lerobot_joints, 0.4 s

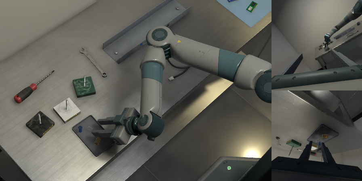R joints 32 73 -42 123 -148 105 -75, 504 -605 53, 26 -65 -72, 93 38 0, 40. L joints 44 20 -11 103 -75 79 -61, 604 48 296, 0 -100 -8, -92 3 -39, 128. Torso joints 686. Camera 1059 -104 1551, -44 -30 -85, -71 70 12
{"right_j1.pos": 32.4, "right_j2.pos": 73.5, "right_j3.pos": -41.5, "right_j4.pos": 123.3, "right_j5.pos": -148.5, "right_j6.pos": 105.4, "right_j7.pos": -75.3, "right_grip.pos": 31, "left_j1.pos": 43.6, "left_j2.pos": 20.2, "left_j3.pos": -11.2, "left_j4.pos": 102.5, "left_j5.pos": -75.0, "left_j6.pos": 78.8, "left_j7.pos": -60.5, "left_grip.pos": 100, "t1.pos": 685.9}

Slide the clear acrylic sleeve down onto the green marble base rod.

{"right_j1.pos": 31.7, "right_j2.pos": 73.5, "right_j3.pos": -41.9, "right_j4.pos": 120.9, "right_j5.pos": -149.2, "right_j6.pos": 102.8, "right_j7.pos": -76.0, "right_grip.pos": 25, "left_j1.pos": 43.6, "left_j2.pos": 20.2, "left_j3.pos": -11.2, "left_j4.pos": 102.5, "left_j5.pos": -75.1, "left_j6.pos": 78.8, "left_j7.pos": -60.5, "left_grip.pos": 100, "t1.pos": 685.8}
